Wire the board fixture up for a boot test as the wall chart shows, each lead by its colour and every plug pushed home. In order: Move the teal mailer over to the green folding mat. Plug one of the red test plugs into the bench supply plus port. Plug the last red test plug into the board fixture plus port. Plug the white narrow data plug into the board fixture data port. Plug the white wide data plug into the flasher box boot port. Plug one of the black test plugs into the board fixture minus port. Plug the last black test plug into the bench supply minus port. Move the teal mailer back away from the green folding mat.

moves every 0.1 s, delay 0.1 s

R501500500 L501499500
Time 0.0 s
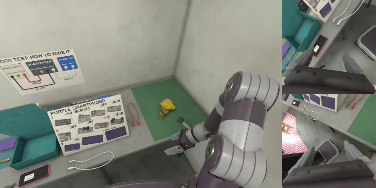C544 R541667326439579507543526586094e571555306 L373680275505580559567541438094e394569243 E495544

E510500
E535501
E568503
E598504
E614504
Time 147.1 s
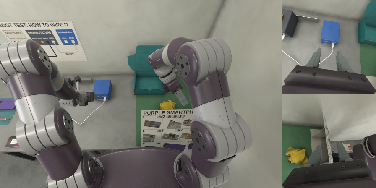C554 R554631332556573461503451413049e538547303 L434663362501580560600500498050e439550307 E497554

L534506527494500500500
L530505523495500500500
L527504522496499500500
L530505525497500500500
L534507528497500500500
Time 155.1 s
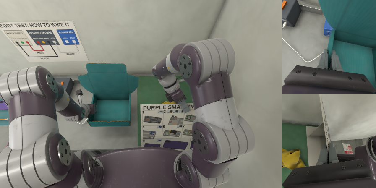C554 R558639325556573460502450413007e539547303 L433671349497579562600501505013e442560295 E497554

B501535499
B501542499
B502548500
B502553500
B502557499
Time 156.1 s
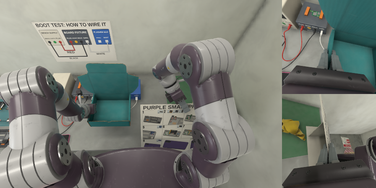C554 R559639325556573460502450413007e543547303 L434672349497579562600500505013e446560295 E497554

B503570499
B503569499
B502567499
B502565500
B502562500
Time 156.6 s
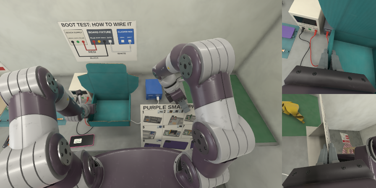C554 R559639325556573460502450413007e544547303 L434672349497579562600500505013e446560295 E497554

B502558499
B502554499
B502549500
B502542500
B502536499
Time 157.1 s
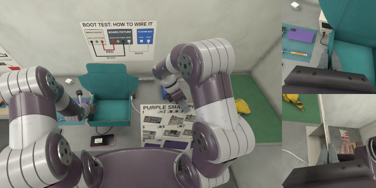C554 R559639325556573460502450413007e543547303 L434672349497579562600500505013e445560295 E497554

B501529499
B501522500
B501515500
B500507500
hold
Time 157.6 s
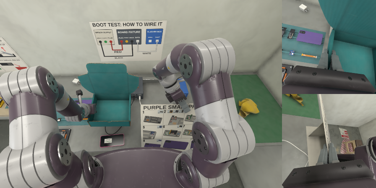C554 R560639325556573460502450413007e541547303 L435672349497579562600500505013e443560295 E497554

hold
hold
hold
R498499500 L499500499
R497500505 L500504497
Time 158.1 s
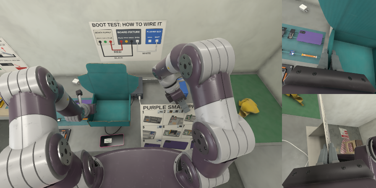C554 R559639325556573460502450413007e539547303 L434672349497579562600500505013e442560295 E497554

R496501511 L502509495
R494503520 L503517494
R491506528500501500500 L503524492
R492507530 L503527492500499499500
R495508529 L502527494
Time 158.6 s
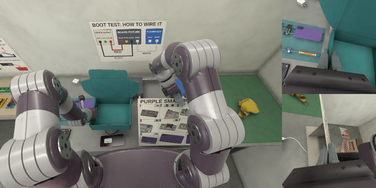C554 R555641335555572459501450414007e537552310 L435681346497579562600500505013e440566299 E497554

R497508525 L501524496
R499508521 L501520497
R500508517 L501516498
R501506514 L501512498
R501505511 L501508498
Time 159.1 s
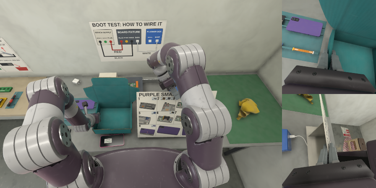C554 R554647349555572459501450413007e536563320 L435694345497579562600499506013e438580304 E497554

R500505509e501506505 L500505499e502506499
R500503506 L500502499
R501501504
R501500501
hold
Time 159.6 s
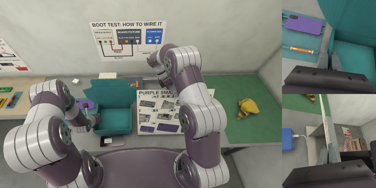C554 R554649353556573459501450413007e535565323 L435696345497578562600499506013e438581304 E497554

hold
R500501499
R500503499500500500533 L500501499500500501529
hold
hold
hold
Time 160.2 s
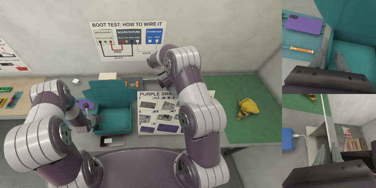C554 R554650353556573460502451413037e535566323 L435696345497578562600500506042e438582304 E497554

R501499499 L501498499
R501495501 L501492499
R501489504 L500485499
R500481509 L500475499500500500504
R500475513501500500503 L500466499
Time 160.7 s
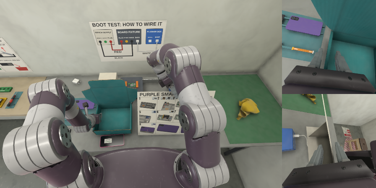C554 R554647353556573459501450413040e536566323 L435693345496579562600500506042e439579303 E497554

R500473515501497500500 L497461496
R500472516502493500500 L492460494
R498473515504486501500 L485462489501501500500
R496476514506480501500 L478465484502502500500
R493481513507476501500 L474468481502502500503
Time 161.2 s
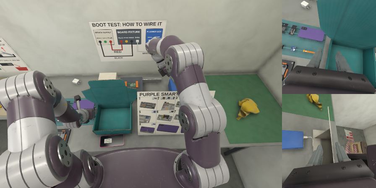C554 R553633362559574469512454412043e535561320 L431673342497578562600500505046e439560291 E497554

R491485511507473502500 L474472480
R489491509507473503500 L480479485500500500495
R488495508507473504500 L488487491500500500500
R487497507506473505500 L494493495
R486497506506473506500
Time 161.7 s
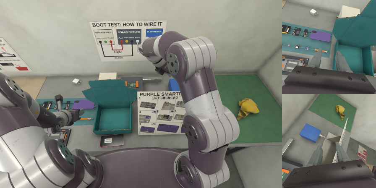C554 R548626369561578510555466424043e534549307 L420660334498577564600500503044e435550280 E497554

R486496505505473506500
R485496504505473507500
R485497503504475507500
R486497503503476507500
R489498502502482506500
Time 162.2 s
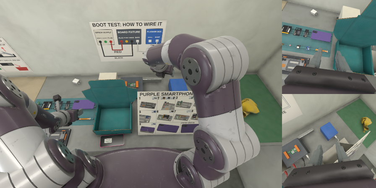C554 R539625372538581544589480459043e538541293 L419659334498577564600500503044e435549280 E497554

R494498501501489504500
R497499500500495502500
hold
hold
hold
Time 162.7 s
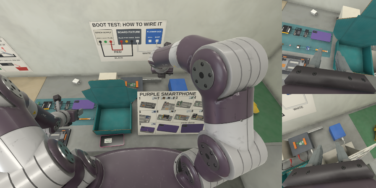C554 R535624373524582552596486477043e541539289 L419659334498577564600500503044e435549280 E497554

hold
R504500492500500500503
R508500484501500501509
R516500474501501501500
R524501466500502501506
R529503463501502501500
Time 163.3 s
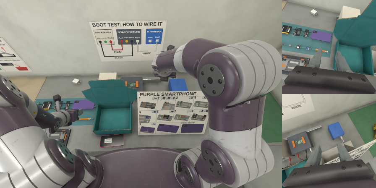C554 R539625366524582552596487477052e544537283 L419659334498577564600500503044e435549280 E497554

R533505463501502501500
R531507464500502501500
R527508465500502501500
R519506473500502500500
R511504481500502500505
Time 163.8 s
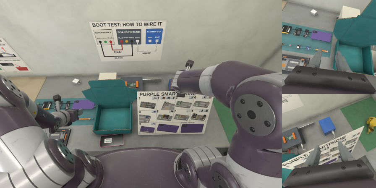C554 R554628348523581554596490474058e550535266 L419659334498577564600500503044e435549280 E497554

R505503491
hold
R500500500499500500497
hold
hold
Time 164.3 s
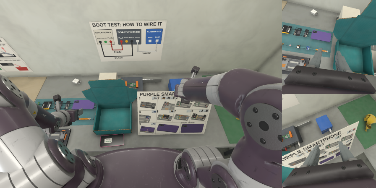C554 R557629343524581553596490472060e551534263 L419659334498577564600500503044e435549280 E497554

hold
hold
hold
R501500500
hold
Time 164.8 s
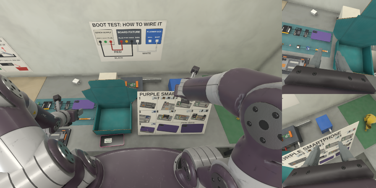C554 R557629343524582553596490472060e551534264 L419659334498577564600500503044e435549280 E497554

hold
hold
hold
hold
hold
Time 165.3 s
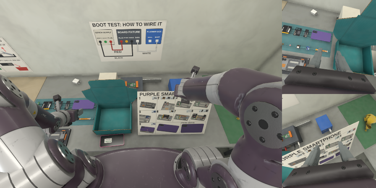C554 R557629343524582553596490472060e551534264 L419659334498577564600500503044e435549280 E497554

done
